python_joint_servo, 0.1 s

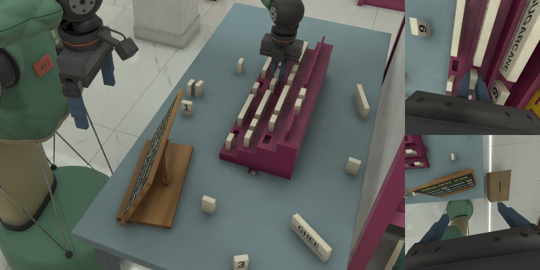R joints 0 121 32 123 -48 95 -136, 487 -372 361, 0 0 -100, 0 -100 0, 110. L joints 117 38 -118 102 -71 76 139, 781 162 75, 0 0 -100, 99 -14 0, 13. Torso joints 500. Base. Camera 813 -919 877, -16 69 -70, 97 24 0
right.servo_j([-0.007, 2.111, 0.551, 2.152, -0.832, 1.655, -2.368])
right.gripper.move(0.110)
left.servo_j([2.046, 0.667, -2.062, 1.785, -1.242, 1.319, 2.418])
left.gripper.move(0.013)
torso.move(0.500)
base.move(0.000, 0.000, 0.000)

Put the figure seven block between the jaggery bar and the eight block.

left.servo_j([2.044, 0.669, -2.063, 1.787, -1.246, 1.317, 2.419])
left.gripper.move(0.000)
